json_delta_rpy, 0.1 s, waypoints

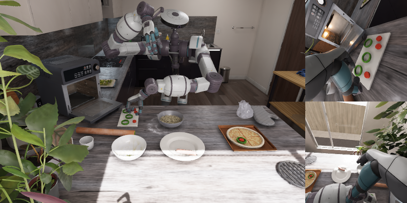R 696 18 532, -6 39 -92, 100 1 -6, 119, tips 21 -14 152, 30 130 154, 6 130 155. L 741 -142 76, 35 -6 -94, 20 98 1, 21, tips 24 -29 133, 25 -87 135, 9 -54 93. Base. Camera 1805 331 737, -86 -27 -43, -30 96 0

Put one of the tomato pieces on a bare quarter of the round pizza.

{"right": {"position": {"x": 0.0, "y": 0.5, "z": 0.3}, "thumb": {"thumb_x": -0.1, "thumb_y": 0.1, "thumb_z": 0.0}, "index": {"index_x": 0.0, "index_y": -0.1, "index_z": 0.0}, "middle": {"middle_x": -0.1, "middle_y": -0.1, "middle_z": 0.0}}, "left": {"position": {"x": 0.0, "y": 0.0, "z": -13.0}, "rotation": {"roll": -0.4, "pitch": 0.3, "yaw": 0.5}, "grip": 0.17, "thumb": {"thumb_x": -0.1, "thumb_y": -0.2, "thumb_z": -0.8}, "index": {"index_x": 0.0, "index_y": -0.6, "index_z": 0.2}, "middle": {"middle_x": 0.0, "middle_y": -0.8, "middle_z": -0.4}}, "base": {"forward": -0.6, "left": 0.0, "turn_left": 0.0}}
